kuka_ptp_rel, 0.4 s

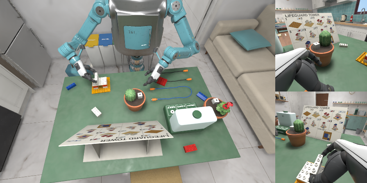R joints 12 43 11 114 76 -76 20, 453 -286 103, -5 61 -79, 99 11 2, 39, tips 15 10 124, 15 83 125, 6 45 62. L joints 43 34 -42 118 48 -65 60, 476 41 98, -11 -61 -79, -98 17 0, 46, tips 15 -5 124, 15 -89 125, 6 -43 74. Torso joints 317. Base. Camera 970 -33 756, -52 3 -85, 3 100 1

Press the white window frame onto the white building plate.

R: PTP_REL {A1 -0.46, A2 -0.24, A3 -0.18, A4 -0.37, A5 0.19, A6 0.34, A7 -1.18}
R: GRIP(24.1)
L: GRIP(45.9)
